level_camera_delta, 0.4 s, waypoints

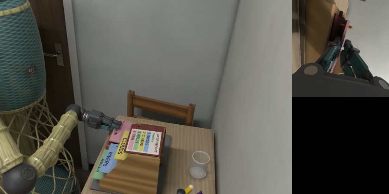R -106 888 1079, 96 20 -19, 19 -98 -3, 12. Camera 974, 3 55 84, 100 -5 0

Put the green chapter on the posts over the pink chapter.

R492499501500500500499
